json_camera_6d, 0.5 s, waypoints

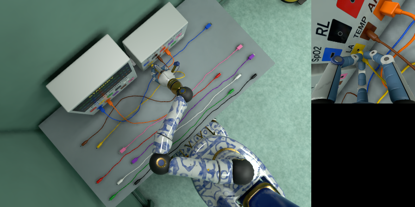R -2 -184 1232, -54 -57 61, 37 49 79, 7, tips 0 -9 144, 12 2 145, -12 3 145. Base. Camera 1274, 0 -8 -100
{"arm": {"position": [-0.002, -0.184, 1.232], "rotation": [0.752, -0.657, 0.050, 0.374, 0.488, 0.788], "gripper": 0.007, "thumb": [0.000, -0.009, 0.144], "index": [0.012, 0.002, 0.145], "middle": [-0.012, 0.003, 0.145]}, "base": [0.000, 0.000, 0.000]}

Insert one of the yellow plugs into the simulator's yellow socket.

{"arm": {"position": [-0.008, -0.192, 1.231], "rotation": [0.749, -0.661, 0.048, 0.377, 0.485, 0.789], "gripper": 0.000, "thumb": [0.000, -0.007, 0.143], "index": [-0.005, -0.001, 0.136], "middle": [0.004, -0.001, 0.136]}, "base": [0.000, 0.000, 0.000]}
